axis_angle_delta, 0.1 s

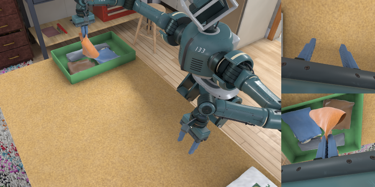R 476 -481 222, 6 1 -100, 100 7 6, 3. L 400 352 140, 27 -1 -96, 0 -100 1, 60. Base. Camera 871 787 999, -37 -62 -69, -86 51 1

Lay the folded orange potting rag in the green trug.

right position: 0.0 -0.3 -0.7; rotation: -0.39 -0.53 0.76 0.1; gripper: 0.0
left position: 0.0 0.0 0.0
base: 0.0 0.0 0.0
